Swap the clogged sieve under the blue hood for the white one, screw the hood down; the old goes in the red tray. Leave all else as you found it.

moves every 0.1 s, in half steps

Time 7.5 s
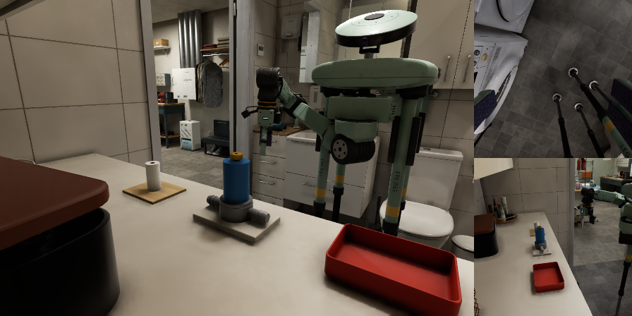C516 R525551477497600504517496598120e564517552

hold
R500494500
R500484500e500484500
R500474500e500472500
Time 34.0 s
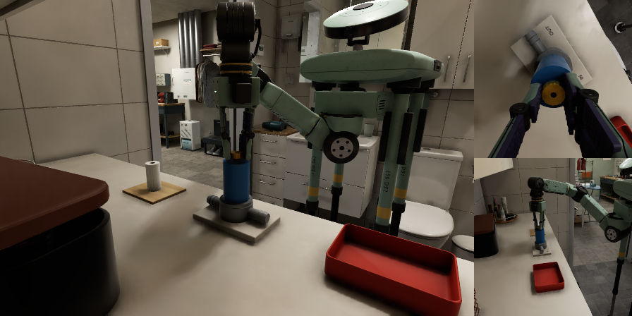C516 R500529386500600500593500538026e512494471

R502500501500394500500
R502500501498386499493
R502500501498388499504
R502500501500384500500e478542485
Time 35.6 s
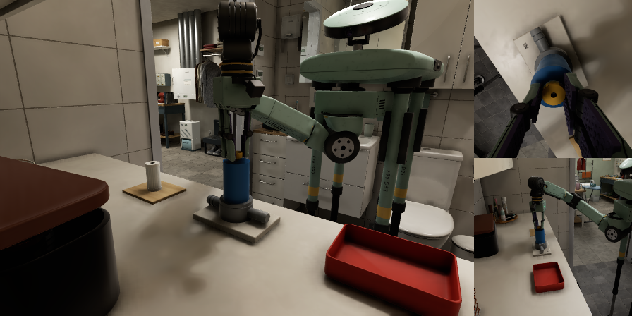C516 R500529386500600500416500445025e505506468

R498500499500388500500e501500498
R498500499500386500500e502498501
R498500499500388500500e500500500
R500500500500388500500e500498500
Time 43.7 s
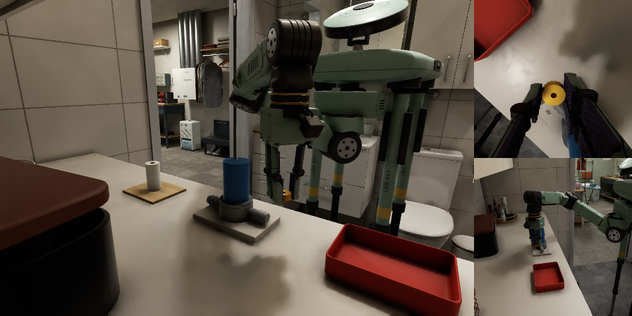C516 R523544360500600500403500475025e509504447

R515574483500532500500e486534487
R514564485500528500500
R512550490500520500500
R506532492500514500500
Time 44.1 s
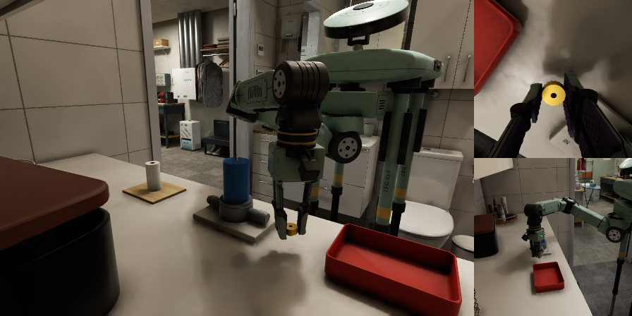C516 R526558357500600501400500495025e507509445

R502516496
hold
hold
hold
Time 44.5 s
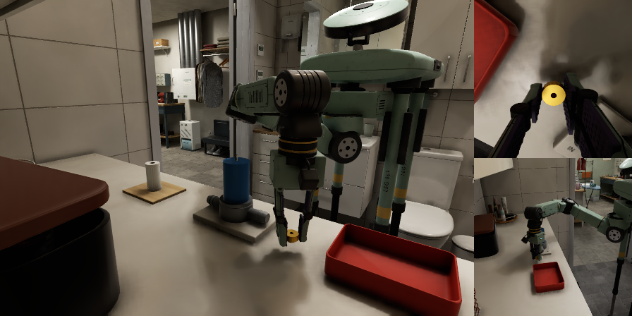C516 R526561357500600500400500498025e506510444

R500500500
hold
hold
R500502500
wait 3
R502510501
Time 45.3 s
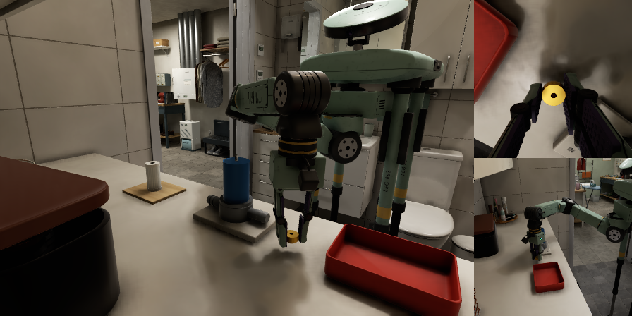C516 R526561357500600500400500498025e506510444

R503522499
R501526498
R501522498
R500514500
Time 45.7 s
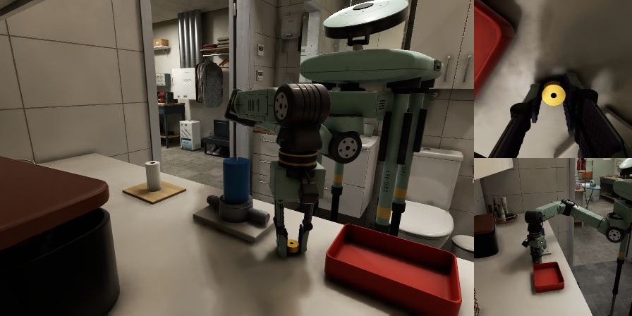C516 R526566357500600501400500498025e506512444

hold
hold
R500500500500500500512
hold
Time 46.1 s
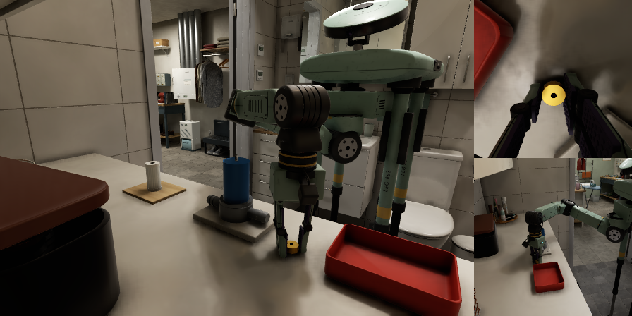C516 R526566357500600500400500498026e505512444

hold
hold
hold
hold
R500496500
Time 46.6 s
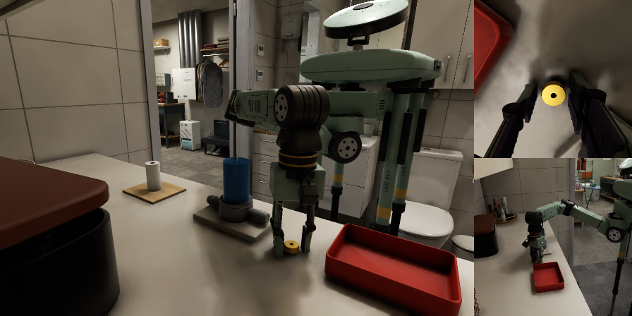C516 R526566357500600500400500498037e505512444

R500474500
R499448502497504501500
R495424506496512505500
R489414513492522507540e505478516
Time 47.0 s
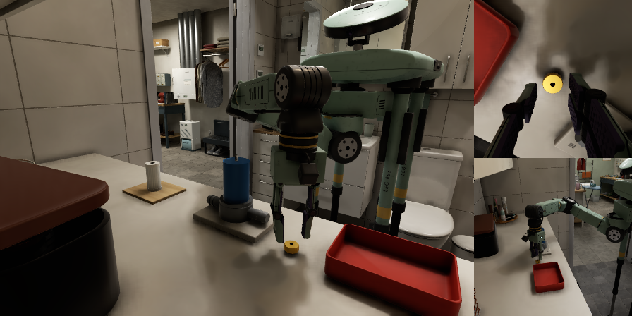C516 R526557357499600499400499502037e507508445

R486408515488528510540e505480522
R481412515488532510540
R483414516487532509540e514462527
R482416518487532509537e505480522
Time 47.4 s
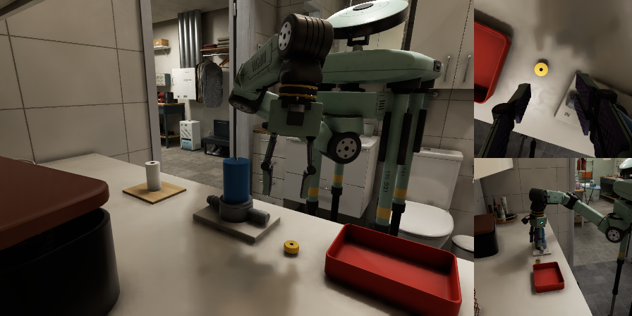C516 R522537360491599491403493524057e509502451

R477428524485532508500e501484530
R470440530485532508500e504480542
R463454540483532507500
R457468546484530505500
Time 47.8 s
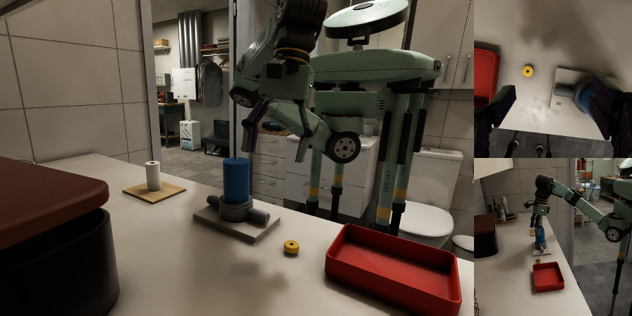C516 R516524367482597482412492547085e509498460

R449484553484530505500
R445494558482530505500
R447502559483528503500
R452504552486524502500
